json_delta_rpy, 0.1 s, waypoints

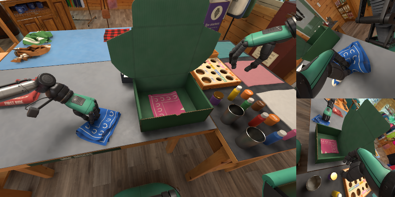R 428 -419 250, 0 0 -100, 62 78 0, 26, tips 15 26 124, 21 68 125, 4 68 125, -12 68 122, -27 70 109. L 453 160 17, -2 -4 -100, 33 94 -5, 1, tips 16 -34 125, 24 -49 125, 5 -50 125, -13 -48 122, -27 -49 109. Base. Head -11 43. Camera 129 -17 502, 63 -14 -76, -20 -98 2

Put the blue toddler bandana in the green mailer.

{"right": {"position": {"x": 0.8, "y": -0.2, "z": -0.4}, "rotation": {"roll": 0.0, "pitch": 0.0, "yaw": 0.6}, "thumb": {"thumb_x": -0.1, "thumb_y": -0.5, "thumb_z": 0.4}, "index": {"index_x": 0.0, "index_y": 0.9, "index_z": -0.4}, "middle": {"middle_x": 0.0, "middle_y": 0.8, "middle_z": 0.2}, "ring": {"ring_x": 0.0, "ring_y": -0.3, "ring_z": 0.0}, "little": {"little_x": -0.7, "little_y": -0.8, "little_z": 0.9}}, "left": {"position": {"x": -0.3, "y": -5.1, "z": 24.3}, "rotation": {"roll": -0.2, "pitch": 0.1, "yaw": -0.1}, "grip": 0.00, "thumb": {"thumb_x": 1.8, "thumb_y": -22.9, "thumb_z": -8.8}, "index": {"index_x": -4.2, "index_y": 11.6, "index_z": -5.6}, "middle": {"middle_x": 0.1, "middle_y": 5.5, "middle_z": -3.0}, "ring": {"ring_x": 0.3, "ring_y": 1.3, "ring_z": -0.5}, "little": {"little_x": -0.8, "little_y": -0.7, "little_z": -0.1}}, "base": {"forward": 0.0, "left": -0.3, "turn_left": 0.0}}
